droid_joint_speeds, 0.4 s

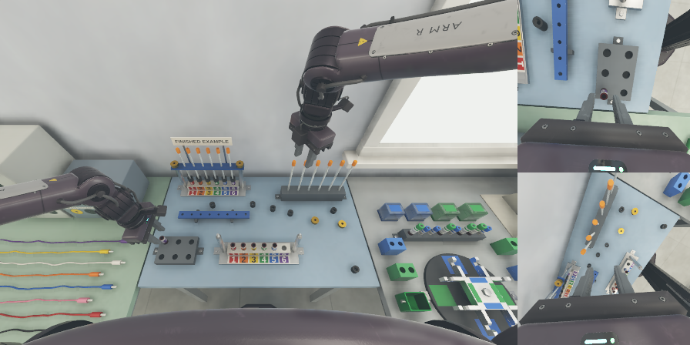R joints 127 21 -131 96 -60 31 -139, 515 -123 1162, 0 1 -100, -86 -50 0, 38. L joints 89 71 -123 107 -53 -3 -148, 382 327 936, 0 -14 -99, -100 1 0, 32. Torso joints 885. Base. Head 0 52. Camera 131 2 1589, 61 0 -79, 0 -100 0

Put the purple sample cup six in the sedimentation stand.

[0.00, 0.00, 0.00, 0.00, 0.00, 0.00, 0.00, 0.66, -0.02, -0.01, 0.00, 0.00, 0.02, -0.01, 0.00, 0.70, 0.000, 0.000, 0.000, 0.000, 0.00, 0.00]
